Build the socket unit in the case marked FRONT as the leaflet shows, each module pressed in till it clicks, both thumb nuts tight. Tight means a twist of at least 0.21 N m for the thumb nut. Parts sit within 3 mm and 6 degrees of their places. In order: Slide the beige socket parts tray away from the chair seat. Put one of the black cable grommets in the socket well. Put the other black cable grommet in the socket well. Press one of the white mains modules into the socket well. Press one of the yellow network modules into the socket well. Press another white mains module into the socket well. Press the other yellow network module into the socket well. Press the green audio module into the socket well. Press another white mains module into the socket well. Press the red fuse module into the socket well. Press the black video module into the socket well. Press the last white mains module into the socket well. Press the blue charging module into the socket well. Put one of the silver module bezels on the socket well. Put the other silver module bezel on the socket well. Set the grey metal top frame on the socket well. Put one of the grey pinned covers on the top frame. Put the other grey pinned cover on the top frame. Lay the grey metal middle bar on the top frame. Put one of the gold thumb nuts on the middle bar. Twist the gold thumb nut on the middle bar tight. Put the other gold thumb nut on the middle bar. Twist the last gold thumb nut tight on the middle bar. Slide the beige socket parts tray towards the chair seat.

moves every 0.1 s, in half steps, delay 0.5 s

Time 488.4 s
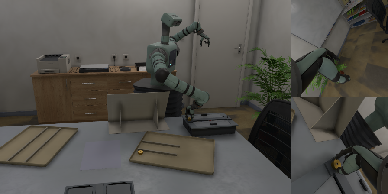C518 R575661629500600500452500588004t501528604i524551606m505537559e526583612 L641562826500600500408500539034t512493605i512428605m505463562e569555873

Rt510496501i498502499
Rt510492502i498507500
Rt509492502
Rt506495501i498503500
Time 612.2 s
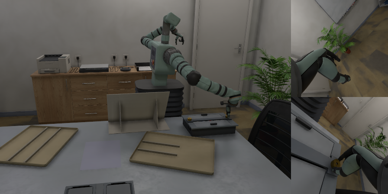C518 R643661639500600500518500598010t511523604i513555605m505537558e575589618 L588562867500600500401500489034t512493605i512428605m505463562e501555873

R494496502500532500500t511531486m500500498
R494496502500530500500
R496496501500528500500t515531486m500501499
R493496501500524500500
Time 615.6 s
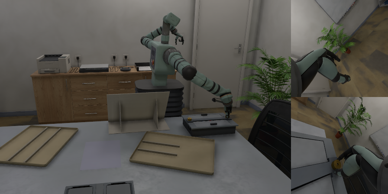C518 R642661640500600499568500573013t504522603i514558606m505538553e567579613 L587562867500600500401500489034t512493605i512428605m505463562e501555873

R498496501500494500500t503501501i499498501m500499505
R499498498500468500500t502509500i500493500
R499498496500440500500t501502500i500498500e522536513
R500498497500426500500t501500500m500500501
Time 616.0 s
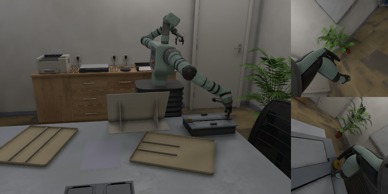C518 R642661640500600499569500573024t508515604i514564605m505537556e567579613 L587562867500600500401500489034t512493605i512428605m505463562e502555873

R500498500500428500500
R498498501500456500500
Rt500499500
R497496500500498500500
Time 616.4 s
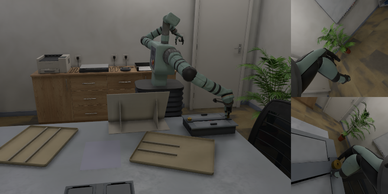C518 R642661639500600499556501583019t512517605i513562605m505536562e568581614 L587562867500600500401500489034t512493605i512428605m505463562e502555873

R497496500
hold
Rt500503500i500498500
R501498502t500505500i500496500
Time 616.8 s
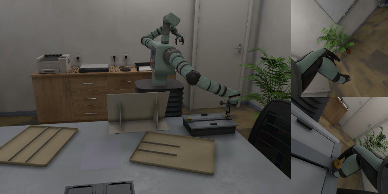C518 R642661639501600500518500598021t513516604i513563605m505537562e575588617 L588562867500600500401500489034t512493605i512428605m505463562e502555873

Ri500496500
Rt500505500i500496500
R498496501t500504500i500496500
Rt500504500i500495500
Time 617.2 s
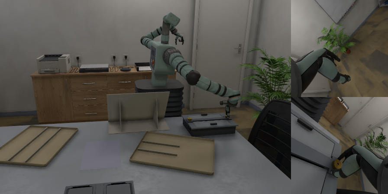C518 R642661639501600500518500598022t513516604i513563605m505537562e575588618 L587562867500600500401500489034t512493605i512428605m505463562e501555873

Rt500506499i500494499
Rt502519494i503482494m500500498
Rt503531487i504471487m500500497
Rt504533485i505469485
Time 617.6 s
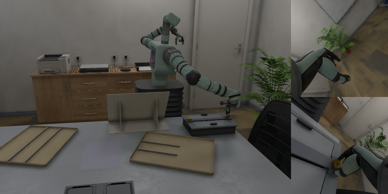C518 R643661639501600500518500598015t513520605i513559605m505537562e575588618 L587562867500600500401500489034t512493605i512428605m505463562e501555873

Rt503531487i503471487m500500497
R500496500500502500500t503532485i502470485m500500497
R501496502500514500500
R501496502500530500500m500500497
R500496500500536500500
R502496499500536500500e480476488
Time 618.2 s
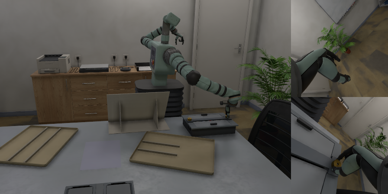C518 R642661639500600500518500598010t514523604i516556605m505537560e575588618 L587562867500600500401500489034t512493605i512428605m505463562e502555873

R503496500500536500500i503470485m500500498
R503496500500534500500
R504496499499532498500t509531485m500501498
R504496499500528497500
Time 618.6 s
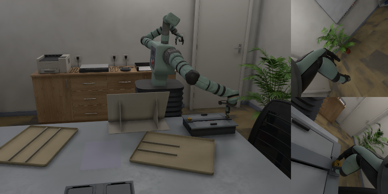C518 R642661639500600500529500596009t513524604i515555605m505537557e573587617 L587562867500600500401500489034t512493605i512428605m505463562e502555873

R506496498502522499500
R506496498500518500500t512532485i503472486
R505496496499512498500
hold
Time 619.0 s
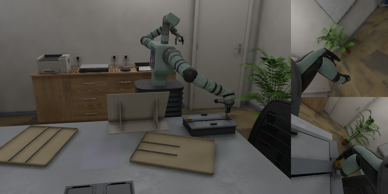C518 R641661640499600500552501585009t508525604i516555605m505537554e569583614 L587562867500600500401500489034t512493605i512428605m505463562e502555873

Rt514532484
hold
hold
hold
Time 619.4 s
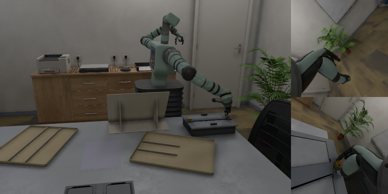C518 R641661640500600500565500576008t507525603i516554605m505538553e567580613 L587562868500600500401500489034t512493605i512428605m505463562e501555873

Rt514532484
hold
hold
hold
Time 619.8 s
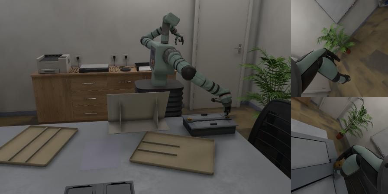C518 R641661640500600500566500575009t508525604i515554605m505538553e567579613 L587562868500600500401500489034t512493605i512428605m505463562e502555873

R508496494t504530486i504472486
Rt496513494i505473486
R500494487500502500500t495504500
hold
